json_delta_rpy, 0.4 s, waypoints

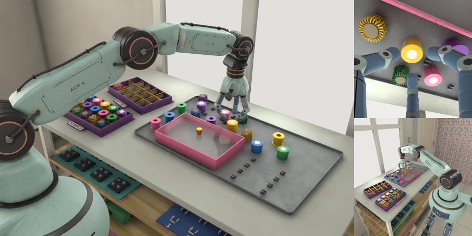R -231 -667 67, 1 0 -100, 99 -15 1, 43, tips 0 -29 146, 26 15 147, -26 15 147. Base. Camera -847 297 737, 57 -64 -52, -75 -66 -2

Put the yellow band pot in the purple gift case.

{"arm": {"position": {"x": -0.8, "y": -1.4, "z": -26.7}, "rotation": {"roll": -0.1, "pitch": 0.1, "yaw": 0.0}, "thumb": {"thumb_x": 0.0, "thumb_y": 0.7, "thumb_z": 0.0}, "index": {"index_x": 0.1, "index_y": 0.0, "index_z": -0.1}, "middle": {"middle_x": -0.1, "middle_y": 0.1, "middle_z": -0.1}}}
